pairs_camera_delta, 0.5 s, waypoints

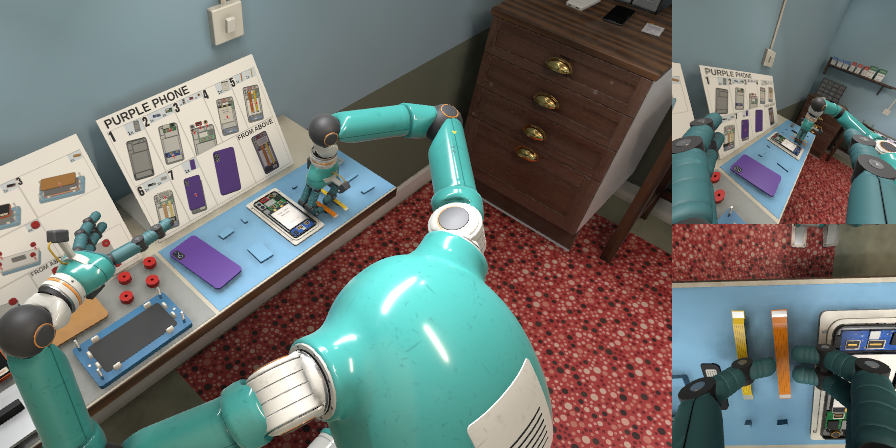R -36 -43 1375, -5 69 73, -68 51 -53, 14, tips 0 -16 129, 12 15 131, -12 15 131. L -344 1 922, 33 -62 71, 91 3 -40, 126, tips 0 75 145, 12 -74 147, -12 -74 147. Base. Camera 967, 4 -70 -72

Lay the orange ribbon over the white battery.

R: position x=+0 y=+1 z=+1 grip=-10 thumb thumb_x=+0 thumb_y=+5 thumb_z=+0 index index_x=+0 index_y=-5 index_z=+0 middle middle_x=+0 middle_y=-5 middle_z=+0 | L: position x=+0 y=+0 z=+0 | base forward=+0 left=+0 turn_left=+0.0
